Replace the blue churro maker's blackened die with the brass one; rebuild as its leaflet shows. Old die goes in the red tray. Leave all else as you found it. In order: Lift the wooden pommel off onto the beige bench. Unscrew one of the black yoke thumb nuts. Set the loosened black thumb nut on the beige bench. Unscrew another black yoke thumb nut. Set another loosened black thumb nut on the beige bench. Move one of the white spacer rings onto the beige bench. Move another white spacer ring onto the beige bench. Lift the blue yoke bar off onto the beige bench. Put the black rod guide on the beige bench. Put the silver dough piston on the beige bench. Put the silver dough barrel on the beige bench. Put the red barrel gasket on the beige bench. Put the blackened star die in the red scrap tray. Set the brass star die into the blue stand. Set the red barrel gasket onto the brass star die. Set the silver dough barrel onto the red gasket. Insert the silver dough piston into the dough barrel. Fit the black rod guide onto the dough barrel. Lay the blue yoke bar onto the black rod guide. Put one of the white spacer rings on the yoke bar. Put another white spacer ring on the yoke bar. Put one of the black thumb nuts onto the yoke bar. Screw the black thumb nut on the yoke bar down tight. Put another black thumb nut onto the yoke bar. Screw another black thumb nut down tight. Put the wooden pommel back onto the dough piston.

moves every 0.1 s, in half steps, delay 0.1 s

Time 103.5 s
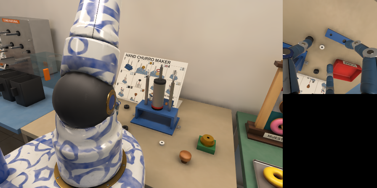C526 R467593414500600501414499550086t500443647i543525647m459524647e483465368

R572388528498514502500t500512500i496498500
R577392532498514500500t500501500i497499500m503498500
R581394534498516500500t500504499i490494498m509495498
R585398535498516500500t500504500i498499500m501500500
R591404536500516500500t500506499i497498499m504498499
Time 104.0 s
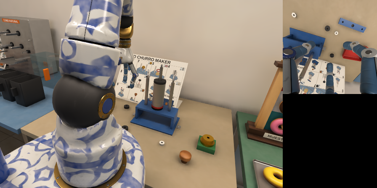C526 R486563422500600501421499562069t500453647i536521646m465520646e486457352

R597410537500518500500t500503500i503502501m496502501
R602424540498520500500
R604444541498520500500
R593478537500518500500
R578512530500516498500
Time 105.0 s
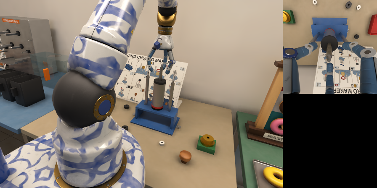C526 R526557437499600500442500581066t500459646i536521647m464521647e502467364

R500550500m505497500
R500524500500500500500t500505500i495497500m505497500
Rt500505500i495497500m505497500
R500500500t500500501i495497500m505497500
Rt500503499i495497498m505497498
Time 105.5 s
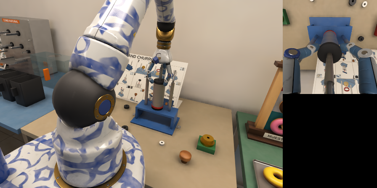C526 R526569437500600500442500582054t500465647i530518647m470518647e504470367

R500498500t500508497i490494496m510494496
R500478498t500513496i485492494m514492494
R500454498i486492495m514492495
R500436500t500511497
R500426500
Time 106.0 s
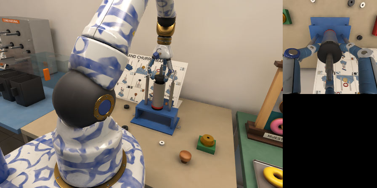C526 R526562437500600500442500582052t500465646i529517646m471517646e503468366

R500422500
R500422500
R498424498
R496432491
R486452469
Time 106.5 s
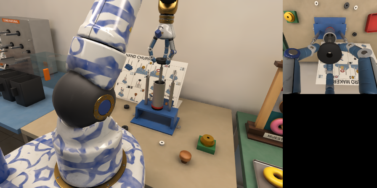C526 R526542437500600501442499582052t500465646i529517646m471517646e499464361

R474478448
R462514423
R455546410
R457572410
R461590419
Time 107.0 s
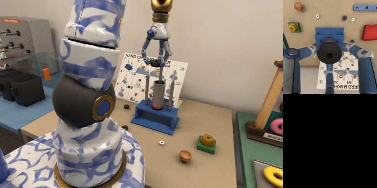C526 R516547417500600501442499582052t500465646i529517646m471517646e488455344

R466604432
R472610444
R478616455
R483622464
R488626477
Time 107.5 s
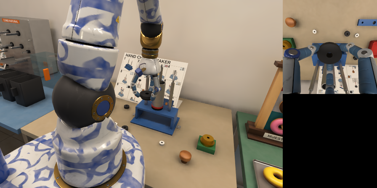C526 R509574403500600500442500582052t500465646i529517646m471517646e489456345

R493626486
R497626493
R498624498
R500612502
R500592502
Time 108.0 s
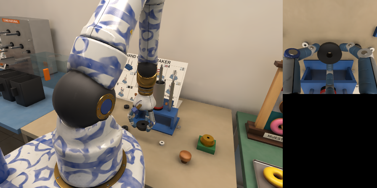C526 R507609400499600500442500582052t500465646i529517646m471517646e501469367

R502566500
R502544500t500508498i489495497m510494497
R502522502502502498500t500503499i496498499m504498499
Rt500499500i501500500m499500500
Rt500499500i501501500m499501500
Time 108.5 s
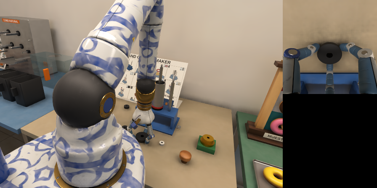C526 R507622400500600500443500582053t500465646i530517646m470517646e503480380

Rt500498500i501501500m498501500
Rt500498500i502501500m498501500
R500500500t500496500i503502500m497502500
Rt500498500i503502500m497502500
Rt500498500
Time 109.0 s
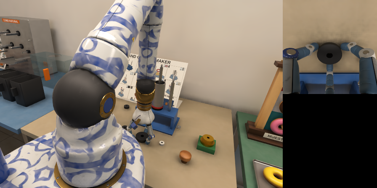C526 R508622401500600501443500582061t500461646i533519647m467519646e502480380

R500500500500502500500
R500490500
R500470500
R500442500
R500410500
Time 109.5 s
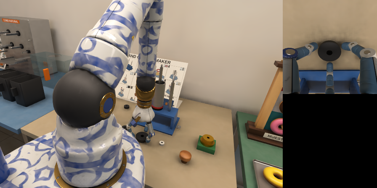C526 R507618401500600501444500583064t500460646i535520647m465520646e502478378

R500386498
R500374498
R502372500498498502500t500504500i496498500m504498500
R505372507t500510500i491495500m508495500
R509372516t500512500i490494500m510494500
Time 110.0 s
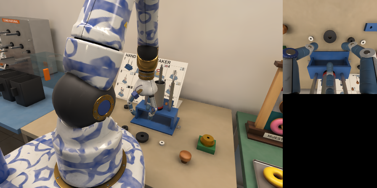C526 R508586401500600501443499582060t500462646i533519647m467519646e495460354

R511372527t500512500i490494500m510494500
R517376538t500505500i496498500m504498500
R525382550t500505499i492496498m507496498
R532390563t500503500i497499500m502499500
R540400577t500504500i497498500m503498500
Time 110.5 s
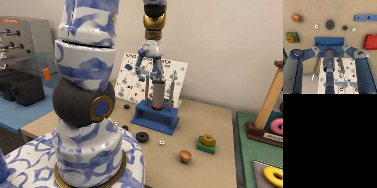C526 R512553410500600501443499582033t500475646i521512646m478512646e486454341

R544418588t500501500i498499500m502499500
R547444593t500508497i489493495m511494496
R546474589t500501500i499500500m501499500
R537508572t500504499i495497498m505497498
R525540550t500497502i505503503m496502503
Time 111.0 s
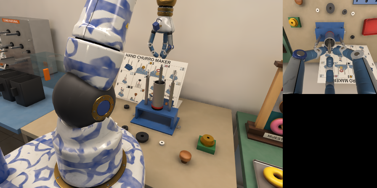C526 R524538432499600500443500582020t500481645i515509644m484509645e496461354

R513572525m497502502
R504592511
R502596502
R500586500t500504500i496498500m504498500
R500564498t500505500i496497500
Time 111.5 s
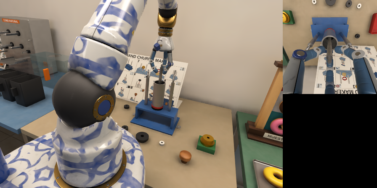C526 R526558437499600500443500582027t500479647i519511647m481511647e502467364

R500538500t500505500i495497500
R500516500t500505500i495497500m504497500
Rt500505500i495497500m504498500
Rt500505500i495497500m504498500
Rt500500499i499499500m505497500
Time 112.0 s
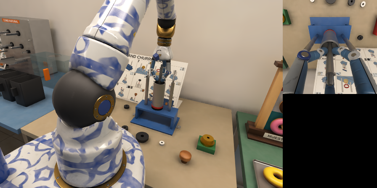C526 R526566437500600500443500582012t500486647i512507647m487507647e504469366

Rt500502499i497498498m502499499
Rt500509496i489493494m509495495
Rt500514494i483491490m514492491
hold
Rt500511494
Rm514492491
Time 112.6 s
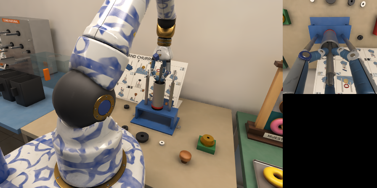C526 R526566437500600500443500582008t500488646i510507647m489506647e504469366

Ri485490490
R500490500
R500470500
R500444498
R498420498
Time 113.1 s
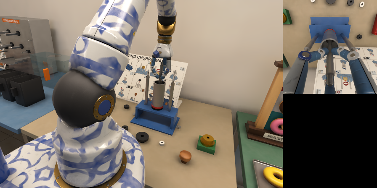C526 R526562437500600500443500582008t500488646i510506647m489506646e503469365

R500406500t500513493i484489489m515491490
R500404500t500514493i482488488m517490489
R502402498t500516491i480487486m519489487
R503396496
R507400487
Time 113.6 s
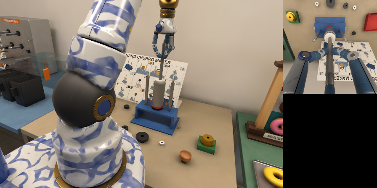C526 R526536437500600501443499582008t500488646i510506647m490506646e499464360

R514412468
R525434446
R533464427
R539498414
R543534405
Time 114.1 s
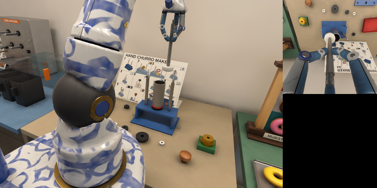C526 R532519424500600501443499582008t500488646i510506647m490506646e496459352

R543566407
R539588416
R532602429
R526612442
R519618455
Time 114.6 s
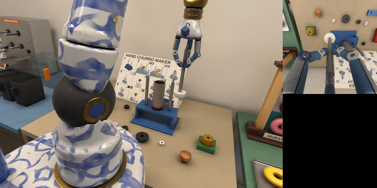C526 R543541402500600501443499582008t500488646i510506647m490506646e493455340

R515624466
R511626476
R507626483
R504620491
R500606498
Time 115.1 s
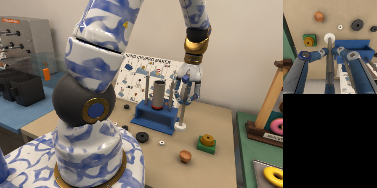C526 R546575394499600500443500582008t500488646i510506647m490506646e503460345

R500586502
R498562502
R500538500
R500516500
hold
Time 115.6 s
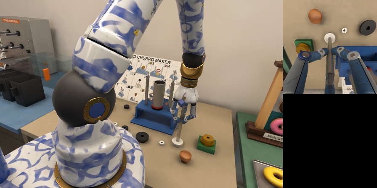C526 R546593394500600500443500582007t500488646i510506646m490506646e513467353

hold
R500500500
hold
hold
hold
R500500500
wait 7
R500502500t500514493i482488488m517490489
R500504502t500506497i492494495m508495496
Rt500499500i500500501m500500501
Ri501501500m499501500
Rt500499500i501501500m499501500
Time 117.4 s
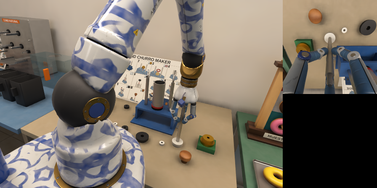C526 R546593394500600500443500582010t500486646i512507647m489506647e513467354

R500500500t500498499i501501499m498501499
R498478500t500496499i503502499m497502499
R500452500t500490500i509505500m491505500
R500420498i509505500
R500396500t500498501i503502501m497502501
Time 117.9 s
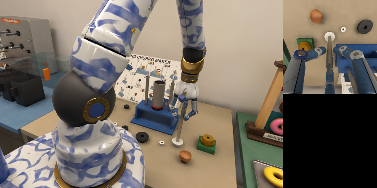C526 R546586394500600500443500582024t500479646i517510646m483510646e510465351

R496384511t500496500i504502500m496503500
R489388524t500491500i508504500m492505500
R482402541t500485500i513507500m487507500
R475420556t500486500i513507500m487507500
R471438566i509505500
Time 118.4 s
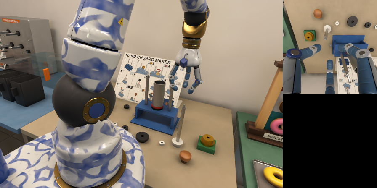C526 R543558400501600501443500582050t500466647i529516647m472516647e498457343

R470450571
R467464573
R465476575
R467490573
R468502571
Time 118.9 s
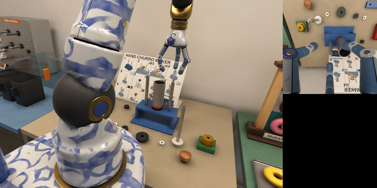C526 R534547419500600500443500582064t500460646i535520647m465520646e497459349

R468518567
R471536564
R478562551
R484582538
R490590518
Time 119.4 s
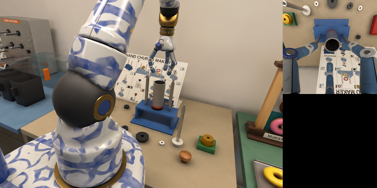C526 R527557435500600500443500582064t500460646i535520647m465520646e501466362

R497586506t500502500i497499500m502499500
R500568498t500505500i495498500m504498500
R500544500i495497500
R500522500t500505500i495497500m504498500
Rt500505500i495497500m504498500
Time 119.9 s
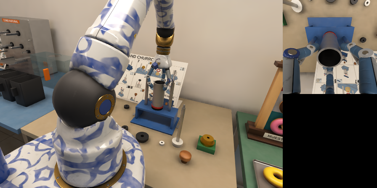C526 R526575437500600500443500582056t500464646i531518647m468518646e504472369

R500500498t500499500i495497500m504498500
Rt500501500i499499499m500499500
Rt500517494i478487490m521488491
Rt500535484i461477474m539478476
Rt500544474i452472458m549472459
Rm548472460
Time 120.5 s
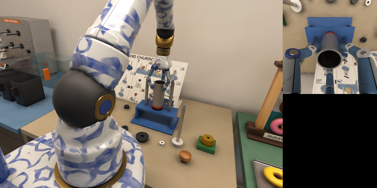C526 R526576437500600500443500582048t500468646i527516646m472517646e504472369

Rt500542475i453472460
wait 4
R500496500
hold
hold
hold
R500476500
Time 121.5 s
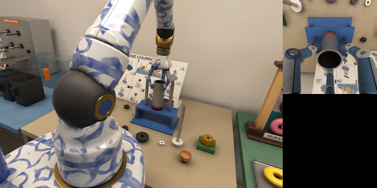C526 R526575437500600500443500582047t500468645i526516646m472517646e504472369

R500448500
R500412500
R500388498
R500372498
R498368500
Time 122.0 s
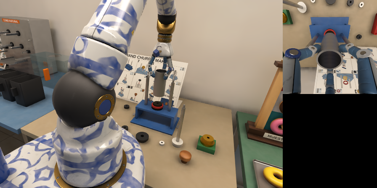C526 R526559437500600501443499582047t500468645i526516646m472517646e501467364

R491376502
R483392503
R460416504
R433440507
R402472509
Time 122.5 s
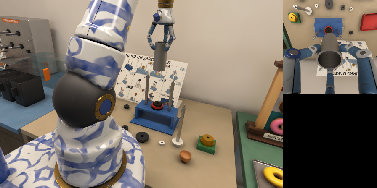C526 R522528437500600501443499582047t500468645i526516646m472517646e496463359

R384500510
R382534511t500541476m547470460
R388558511
R402582509500498500500
R419596507
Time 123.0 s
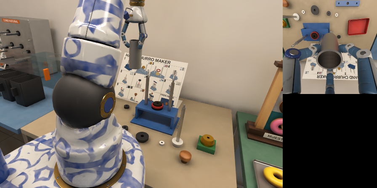C526 R493532440500600500443500582047t500468645i526516646m471517646e487461359

R438610504
R456620504
R477626502
R492630500i455471461
R500630500
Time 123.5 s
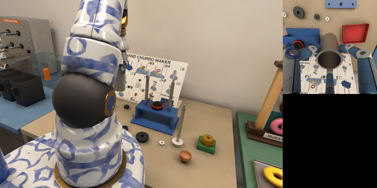C526 R477563442500600500442500582047t500468645i526516645m471516646e485465368

R502626498
R502614498
R502596498
R504570499
R504544501
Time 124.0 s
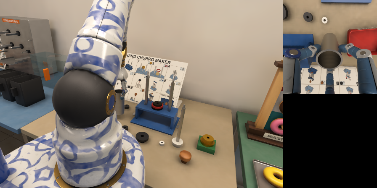C526 R477595442500600500442500582047t500468645i526516645m471516646e486477382

R502520500
hold
hold
R500498500
hold
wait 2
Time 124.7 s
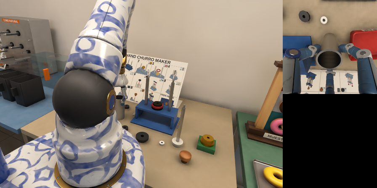C526 R477600442500600500442500582047t500468645i526516645m471516646e486479385

R502500500t500536481i459474470m543474468
R502504500500502500500t500517494i480487491m521487491
Rt500499500i500500501m500500501
R500504500500500500500t500499500m499500500
Rt500499500i501501500m499500500
R502498500t500499500m499500500
R502476500t500497500i502502499m497501500
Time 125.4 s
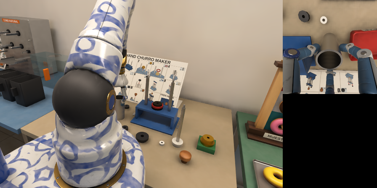C526 R477601442500600500443500582053t500465646i528517647m469518646e486480385

R502446500t500498500i501501499m498501500
R507410497t500494500i507504500m495503500
R515384497t500496500i507503500
R533372496
R552372496i502501500
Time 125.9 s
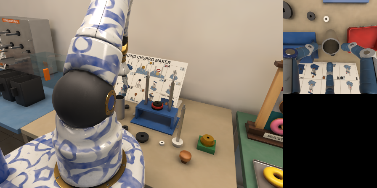C526 R479583442500600501443499582064t500460646i534520646m465520646e487471376

R571380494t500499500
R583388492t500499501
R596400490
R604416490
R604450490
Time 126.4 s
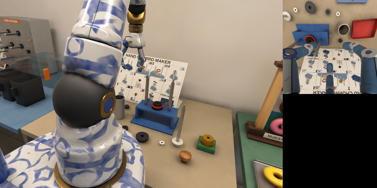C526 R498552440500600501443499582067t500458647i536522646m464521646e490463362

R600484491
R585530492498500500500
R567572493
R546606495
R529628498
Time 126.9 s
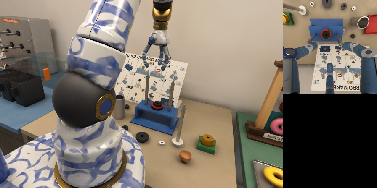C526 R522553437499600500442500582067t500458647i536521646m464521646e499465363

R515638499
R504638499
R498624498
R496606499
R498578500
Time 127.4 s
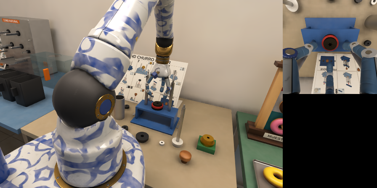C526 R526588437500600499443500582067t500458647i536521646m464521646e507477374

R500552500t500503500i498498501m502499501
R498526500t500505500i496497501m504498501
Rt500505500m504498500
Rt500505500i495497500m505497500
Rt500506500i495497500m505497500
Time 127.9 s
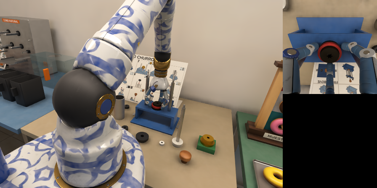C526 R526600437500600500443500582060t500462647i533519647m467519647e509482379

Rt500506500i495497500m502499500
R500500500t500502499i497498499m503498499
Rt500505498i494496498m507495498
hold
Rm507496498
Ri494497498
hold
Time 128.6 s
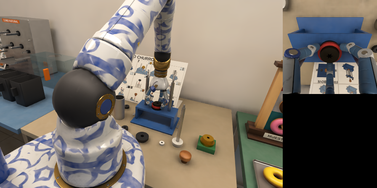C526 R526600437500600500443500582055t500465647i530517647m468518647e509482379

hold
R500474500
R500448500
R500426498
R500416498
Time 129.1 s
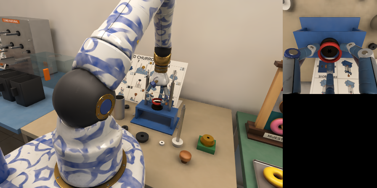C526 R526593437500600500443500582055t500465647i530517647m469518647e508480377

R502410500
R500408500
R500408500
R502406500
R511398498
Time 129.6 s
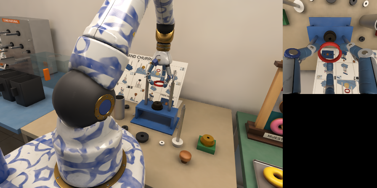C526 R526568437500600501443500582055t500465647i530517646m469518647e503470367

R524392492
R545404487
R569428483
R592466477
R607502472
